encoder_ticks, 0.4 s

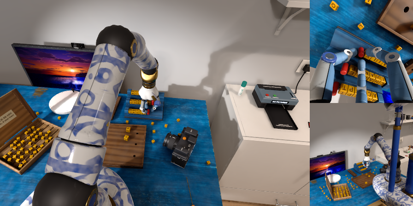R joints 9 54 -3 80 4 46 -104, 599 -106 63, 0 1 -100, 1 100 1, 22, tips 0 -19 146, 17 10 146, -15 10 146. Torso joints 588. Base. Camera -77 -167 731, 73 3 -68, 7 -100 3
2155,2665,2013,2963,2096,2568,870,22,0,-19,146,17,10,146,-15,10,146,588,0,0,2048

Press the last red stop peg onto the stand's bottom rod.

2159,2591,2018,2947,2085,2661,867,23,0,-18,147,17,10,146,-17,10,147,588,0,0,2048
